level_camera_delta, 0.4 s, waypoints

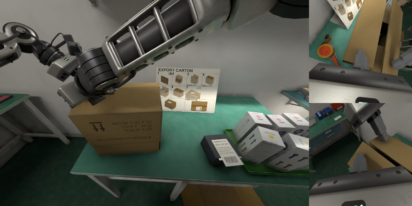R -240 199 270, -70 59 41, 50 -1 87, 0. L -250 208 374, 64 76 11, 16 1 -99, 0. Base. Head 0 40. Camera 529, 0 64 77, 100 0 0

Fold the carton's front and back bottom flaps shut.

R518516538504502506576 L500516500499500501500 B500500500
